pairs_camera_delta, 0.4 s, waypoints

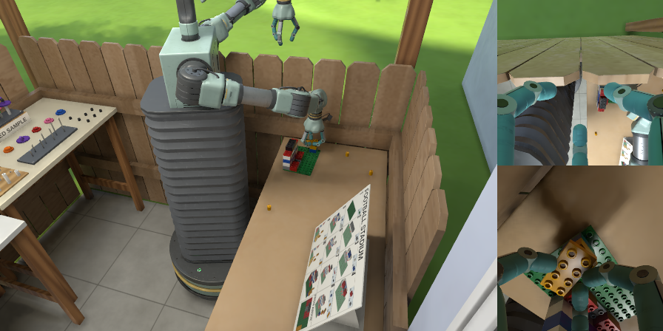R 299 -100 1608, 5 77 64, 2 64 -77, 24, tips 0 -35 134, 6 8 132, -13 8 131. L 151 -553 1499, 4 77 64, 98 -15 11, 60, tips 0 38 146, 33 -19 147, -33 -19 147. Base. Camera 1014, -5 -77 -64

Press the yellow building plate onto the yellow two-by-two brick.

R: position x=+0 y=+1 z=+0 rotation rx=+0.0 ry=-0.6 rz=-0.5 grip=-17 thumb thumb_x=+0 thumb_y=+6 thumb_z=-2 index index_x=-3 index_y=-6 index_z=-3 middle middle_x=+2 middle_y=-1 middle_z=-1 | L: position x=+0 y=+0 z=+0 rotation rx=-0.1 ry=-0.4 rz=-0.1 grip=-1 thumb thumb_x=+0 thumb_y=-1 thumb_z=+0 index index_x=+0 index_y=+0 index_z=-1 middle middle_x=+0 middle_y=+0 middle_z=+0 | base forward=+0 left=+0 turn_left=-0.1
